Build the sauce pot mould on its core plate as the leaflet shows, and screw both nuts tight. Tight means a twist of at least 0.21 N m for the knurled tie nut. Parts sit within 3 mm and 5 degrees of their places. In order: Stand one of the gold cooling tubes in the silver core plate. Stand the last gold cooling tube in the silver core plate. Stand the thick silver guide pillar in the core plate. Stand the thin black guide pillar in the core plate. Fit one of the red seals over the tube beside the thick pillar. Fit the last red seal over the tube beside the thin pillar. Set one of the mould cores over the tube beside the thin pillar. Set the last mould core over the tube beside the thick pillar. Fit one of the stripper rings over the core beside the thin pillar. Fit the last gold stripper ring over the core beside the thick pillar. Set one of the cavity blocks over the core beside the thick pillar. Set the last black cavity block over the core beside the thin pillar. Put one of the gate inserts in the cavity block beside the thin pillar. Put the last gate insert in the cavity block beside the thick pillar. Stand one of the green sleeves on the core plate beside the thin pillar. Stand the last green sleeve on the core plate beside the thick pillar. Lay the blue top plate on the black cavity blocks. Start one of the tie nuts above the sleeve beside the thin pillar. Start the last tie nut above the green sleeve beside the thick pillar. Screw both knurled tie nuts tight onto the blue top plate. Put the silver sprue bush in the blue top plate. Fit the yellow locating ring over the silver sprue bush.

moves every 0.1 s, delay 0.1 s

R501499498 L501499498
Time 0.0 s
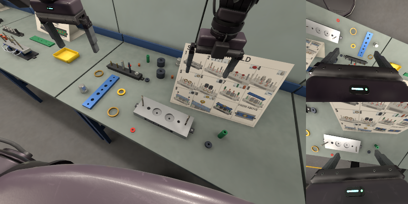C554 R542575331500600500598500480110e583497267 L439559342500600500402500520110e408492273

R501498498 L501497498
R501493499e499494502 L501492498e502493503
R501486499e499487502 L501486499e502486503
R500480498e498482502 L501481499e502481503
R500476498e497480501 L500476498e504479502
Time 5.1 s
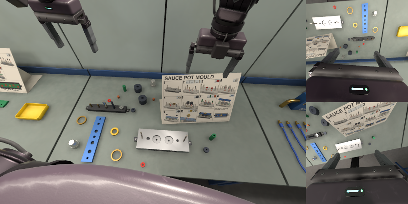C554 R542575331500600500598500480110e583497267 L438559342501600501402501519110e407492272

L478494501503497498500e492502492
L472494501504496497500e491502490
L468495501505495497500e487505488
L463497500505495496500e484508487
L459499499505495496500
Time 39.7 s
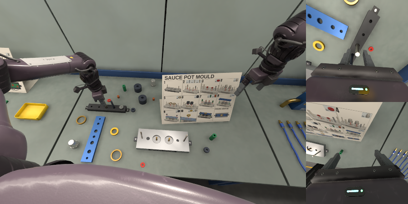C554 R607615347500600500596500529110e605526273 L422661362500600500468500595038e397552302

L500505499
L501502498
hold
hold
L500499499
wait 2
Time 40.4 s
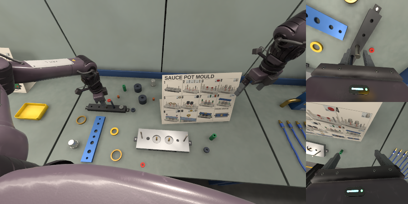C554 R607615347500600500596500529110e605526273 L422664362500600500468500595038e397554303

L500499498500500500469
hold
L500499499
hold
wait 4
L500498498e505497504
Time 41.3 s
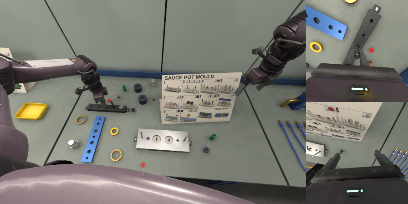C554 R607615347500600500596500529110e605526273 L422664362500600500468500595016e398554303

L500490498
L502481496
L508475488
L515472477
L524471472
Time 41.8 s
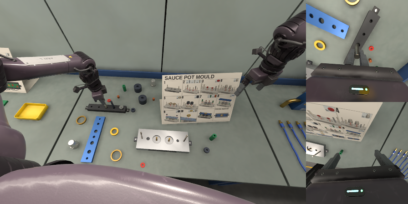C554 R607616346500600500596500529110e605526273 L423658359500600500468500595016e395550300

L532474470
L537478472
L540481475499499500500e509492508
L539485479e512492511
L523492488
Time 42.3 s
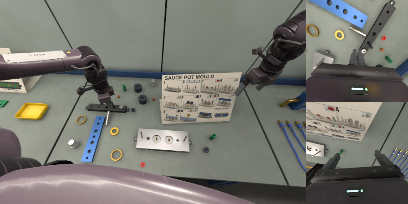C554 R607616347500600500596500529110e605526274 L441645345500600500467500594003e392546298

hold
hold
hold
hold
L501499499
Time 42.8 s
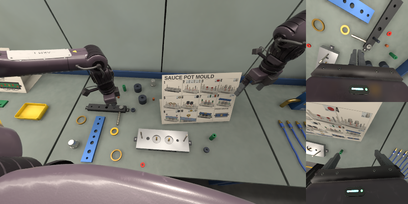C554 R607616347500600500596500529110e605526273 L447642343500600500467500594003e394545300

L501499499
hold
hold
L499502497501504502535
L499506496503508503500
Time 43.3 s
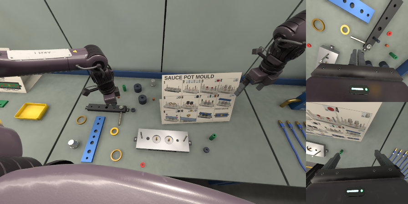C554 R607616347500600500596500529110e604526273 L447642343500600500467500594003e394545300

L498508496504512504500
L498509495504516506500
L498509496505520507500
L498510496506521508500
L498509496506522508500
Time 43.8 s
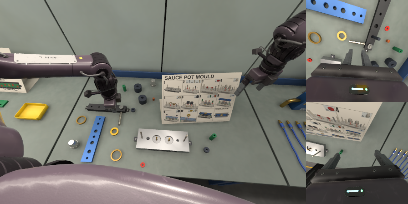C554 R607616347500600500596500529110e604526273 L446647341491599508494491599034e396545301

L498508497506522508500e509498507
L499508498506522508500e506502505
L499507498506522508500e502508502
L498508498506521508500e501510501
L499507498506521507500e498510499
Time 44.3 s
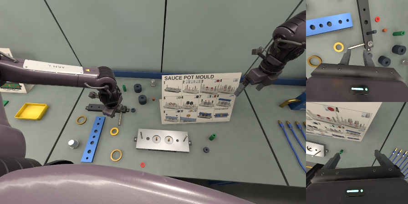C554 R607616347500600500596500529110e604526273 L445653340482595525537483591038e397547303

L500506498506522508500e497512498
L500507498506522508500e495513496
L500508498506522508500e492514494
L500507499506522507500e490511490
L500508499506522507500e488510487
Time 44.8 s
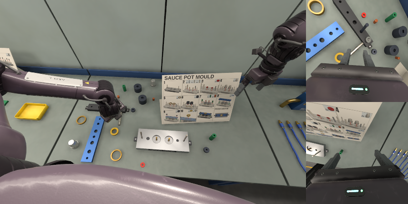C554 R607616347500600500596500529110e604526273 L445656340482590541571483569038e395554301

L500508498506522508500e488509486
L501509498506522508500e486509484
L502510498506522507500e484508482
L502510498506522507500e487507483
L502511498506521507500e491507488
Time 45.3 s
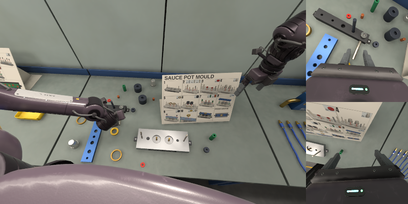C554 R607616347500600500596500529110e604526274 L446662339491581557596492527038e387559292

L501515498505517505500e497508495
L500517498503511503500e502509501
L501516498502505501500e504511503
L501513499501502500500e504509503
L501508498e503507502
